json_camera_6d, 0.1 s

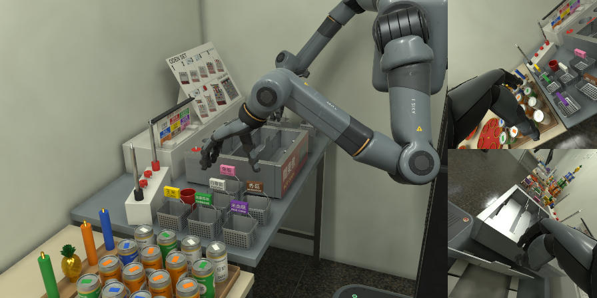R 215 -130 1700, 2 91 42, -49 37 -79, 16, tips 16 31 123, 25 63 125, 6 63 124, -13 40 67. L 22 35 1040, 5 91 40, 91 13 -40, 96, tips 17 13 122, 29 -106 123, 6 -107 125, -18 -107 121. Base. Camera 741, -5 -91 -40
{"right": {"position": [0.215, -0.130, 1.700], "rotation": [0.870, 0.189, -0.456, -0.493, 0.370, -0.787], "gripper": 0.016, "thumb": [0.016, 0.031, 0.123], "index": [0.025, 0.063, 0.125], "middle": [0.006, 0.063, 0.124], "ring": [-0.013, 0.040, 0.067]}, "left": {"position": [0.022, 0.035, 1.040], "rotation": [0.419, -0.386, 0.822, 0.907, 0.128, -0.402], "gripper": 0.096, "thumb": [0.017, 0.013, 0.122], "index": [0.029, -0.106, 0.123], "middle": [0.006, -0.107, 0.125], "ring": [-0.018, -0.107, 0.121]}, "base": [0.000, 0.000, 0.000]}

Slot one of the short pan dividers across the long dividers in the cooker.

{"right": {"position": [0.230, -0.126, 1.718], "rotation": [0.936, 0.114, -0.334, -0.351, 0.397, -0.848], "gripper": 0.016, "thumb": [0.016, 0.030, 0.123], "index": [0.025, 0.063, 0.125], "middle": [0.006, 0.063, 0.124], "ring": [-0.013, 0.040, 0.066]}, "left": {"position": [0.021, 0.036, 1.040], "rotation": [0.419, -0.386, 0.822, 0.907, 0.128, -0.402], "gripper": 0.096, "thumb": [0.017, 0.013, 0.122], "index": [0.029, -0.106, 0.124], "middle": [0.006, -0.107, 0.125], "ring": [-0.018, -0.107, 0.121]}, "base": [0.000, 0.000, 0.000]}
